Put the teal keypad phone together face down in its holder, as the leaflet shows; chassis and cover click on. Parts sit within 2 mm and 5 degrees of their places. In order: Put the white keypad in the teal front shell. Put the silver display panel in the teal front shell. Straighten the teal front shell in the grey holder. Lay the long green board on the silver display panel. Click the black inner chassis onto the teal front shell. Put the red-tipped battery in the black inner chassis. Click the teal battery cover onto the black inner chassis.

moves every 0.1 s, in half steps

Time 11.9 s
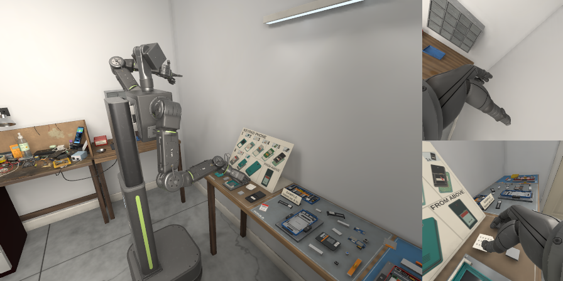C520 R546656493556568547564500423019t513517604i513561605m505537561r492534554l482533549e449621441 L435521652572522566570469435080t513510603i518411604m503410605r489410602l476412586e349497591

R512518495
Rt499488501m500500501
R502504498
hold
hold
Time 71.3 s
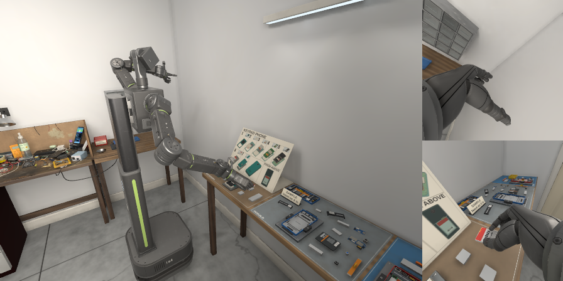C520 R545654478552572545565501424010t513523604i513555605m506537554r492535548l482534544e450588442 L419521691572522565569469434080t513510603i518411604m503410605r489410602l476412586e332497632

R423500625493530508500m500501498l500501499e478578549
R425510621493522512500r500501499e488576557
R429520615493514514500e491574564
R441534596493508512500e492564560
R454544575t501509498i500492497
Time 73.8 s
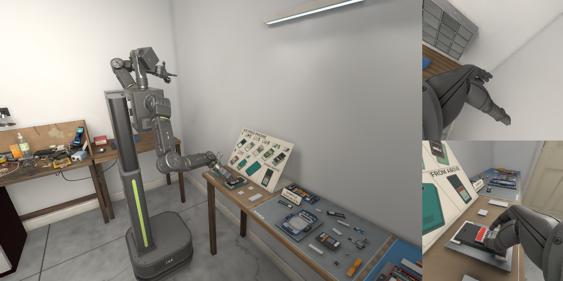C520 R528664506552580530550500413011t513523604i513555605m506537556r492535549l482534545e446609460 L419521691573522565569469434080t513510603i518411604m503410605r489410602l476412586e332497632

hold
R498500500
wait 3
R500500500
R500502500e493508508
Re487512511
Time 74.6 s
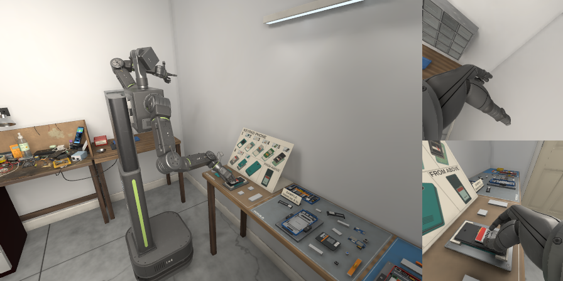C520 R528664506552581529549500413011t513523604i513555605m506537556r492535549l482534545e446609460 L419521691573522565569469434080t513510603i518411604m503410605r489410602l476412586e332497632

R498504500
R498504500
R498506498
hold
hold
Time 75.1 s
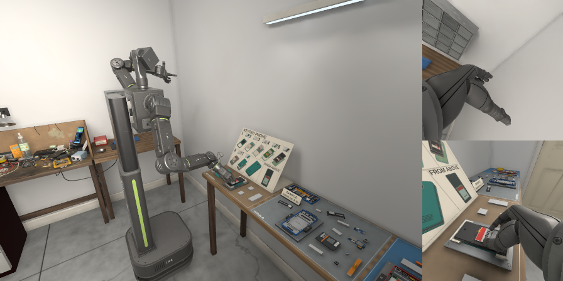C520 R528665506552581529549500413011t513523604i513555605m506537556r492535549l482534545e444611462 L419521691573522565569469434080t513510603i518411604m503410605r489410602l476412586e332497632

R500500500500502500500
hold
hold
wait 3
Rt501503499i500497499m500500501r500499501l501500501
Rt501499500i500501500m500500502
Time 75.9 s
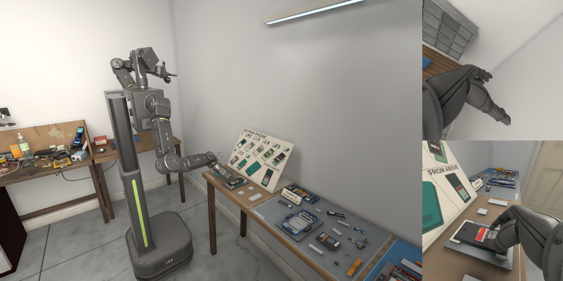C520 R528665506552581528548500412011t512523604i513555605m506537556r492535550l482534545e444611462 L418521691573522565569469434080t513510603i518411604m503410605r489410602l476412586e332497632

Rt500496500i499505500m499501504r500498503l500500503
Rt500494500i499507500m499500504r500499505
R498500498i500506500m500501503l500500503
Rm500500502
Rr500500502l501499502
Rm500499502
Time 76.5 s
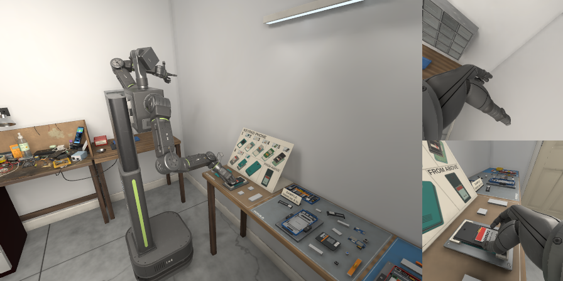C520 R528665506552581528548500412020t512517604i513562605m505537562r492533556l482533550e444611462 L419521691573522565569469434080t513510603i518411604m503410605r489410602l476412586e332497632

R500498500
R500494500
R500488500
R498484498
R498486498
hold
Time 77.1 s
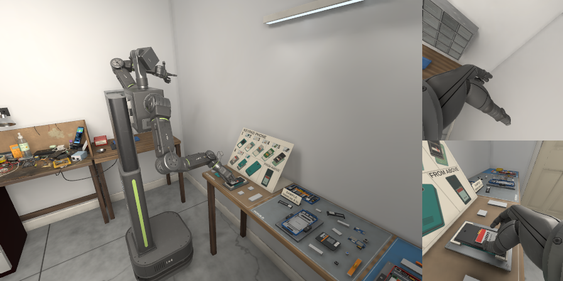C520 R528663506552581528548500412020t512517604i513562605m505537562r492533556l482533550e444611462 L419521691573522565569469434080t513510603i518411604m503410605r489410602l476412586e332497632

R500494500
hold
hold
hold
R500502500502494496500t500502500i499498500
R500504500504490494500t500507500i499493500
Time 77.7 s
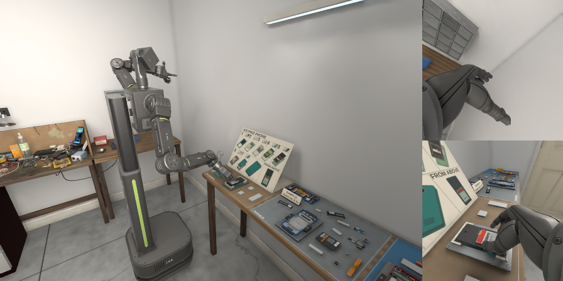C520 R528663507552580529549500413020t512517604i513562605m505537562r492533556l482533550e444611461 L419521691573522565569469434080t513510603i518411604m503410605r489410602l476412586e332497632

R500504500t500501500i500499500
R500502500502494496500t501506499i501494499m500500499r500501498l500500499
Rt500501500i500497500m499500500r499500500l499500500
R500502500500498500500t500502501m500500501l500500501
R500504500t500501501i500498501m500500501r500500501l500500501
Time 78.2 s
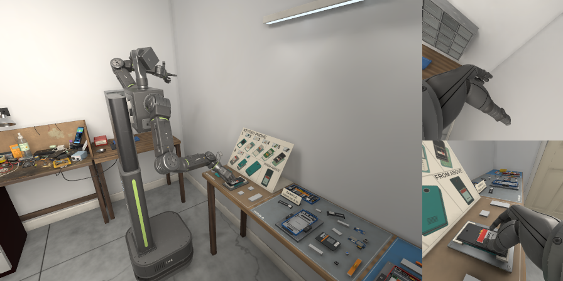C520 R529663507553579532552500415011t513522604i513556605m505536562r491534555l482533550e443610460 L419521691573522565569469434080t513510603i518411604m503410605r489410602l476412586e332497632

R500510500t500503500i500497500
R498516500t500501500i500499500
R498522498t501506499i501494499m500500499r500500499l500500499
R498524498t500501500i500499500m500501500
R498526498i500498500
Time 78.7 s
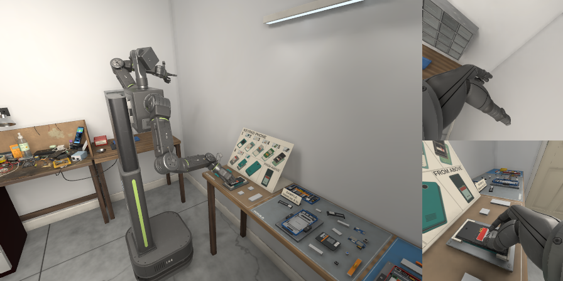C520 R529665507553579532553500415009t514523604i514553605m505537562r492534555l482533550e443611461 L418521691573522565569469434080t513510603i518411604m503410605r489410602l476412586e332497632

R500528500t499506498i500494498m500500499r500500499
R500530500t500511497i501490497m500500497r500500497l501500498
Rt499512497i500489497
Rm500500497
R502518500i500490497m500500497r500500498l500500498
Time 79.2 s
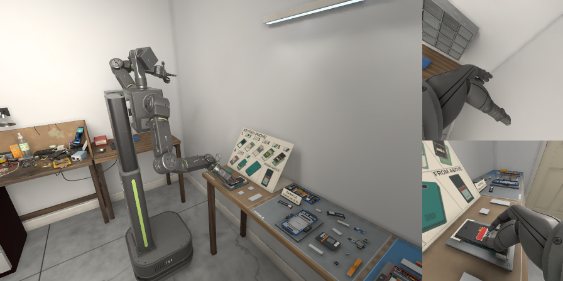C520 R528666507554578532553499415008t515523604i515551605m505537559r492534552l483533548e442611462 L417521691573522565568469434080t513510603i518411604m503410605r489410602l476412586e332497632

R502510500r500500498
R502500500
R504490498t498510497i500497499m500500497r500500498l500501498
R504488498r500500498
Rt497499501i498510504m500500505r500500503l500500503
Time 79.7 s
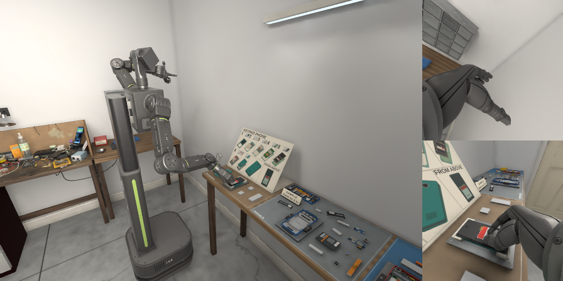C520 R528666507552579533553500415001t514527604i515543602m505537555r492533550l482534545e442611461 L418521691572522565569469434080t513510603i518411604m503410605r489410602l476412586e332497632

Ri498510503
Rt498499501
Rt499500500m500500503r500500502l500499502
Rt501500500r500500502l500500501
R498490502t501494500i500507501l500500501
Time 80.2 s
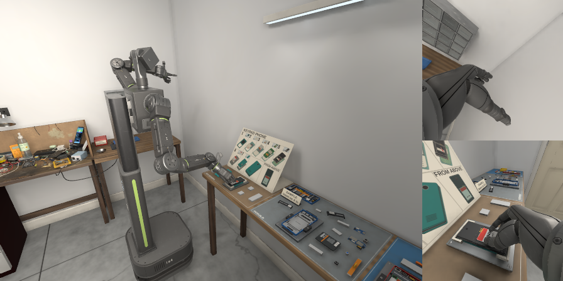C520 R529665507552579532553500415006t512526605i513552605m505537562r492533554l482533549e442611461 L419521691573522565569469434080t513510603i518411604m503410605r489410602l476412586e332497632

R496478504t501488500i500512500
R482466521504500494500t500484500i500517500
R467462542509498489500t500486500i500513500
R447466568513498481500e444528530
R434474585514498477500e426540549
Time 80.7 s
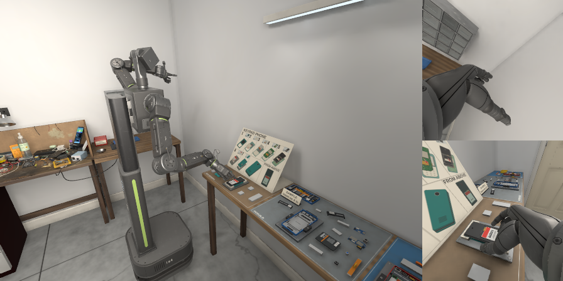C520 R525659512556575535553500415032t513509605i513570606m505537563r492533555l482533550e439612462 L419521691572522565569469434080t513510603i518411604m503410605r489410602l476412586e332497632

R427482595514498479500e413546570
R427488597509498485500e414544580
R433494591e422538583
R444500578502500498500e432530579
R458506559e449520564
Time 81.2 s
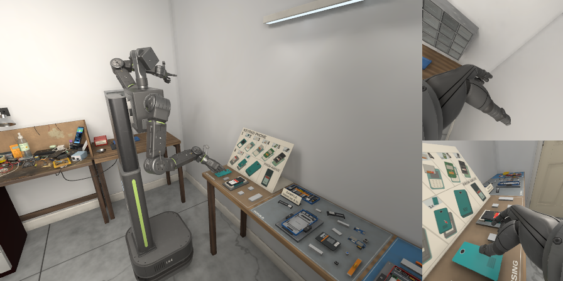C520 R512657530562568539554500416033t513507605i513570606m505537563r492533555l482533550e424620476 L418521691572522565569469434080t513510603i518411604m503410605r489410602l476412586e332497632

R471510538e467512544
R484510521
hold
hold
R498502500
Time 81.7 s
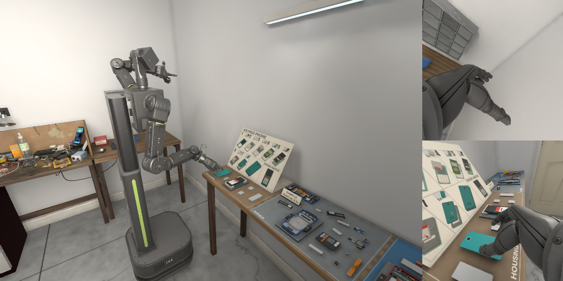C520 R509658536562568539554500416033t513507605i513570606m505537563r492533555l482533550e420622482 L418521691573522565569469434080t513510603i518411604m503410605r489410602l476412586e332497632

hold
hold
R506506502498500504500
R512514507495500508500
R519522511491500515500
R525530516489502519500
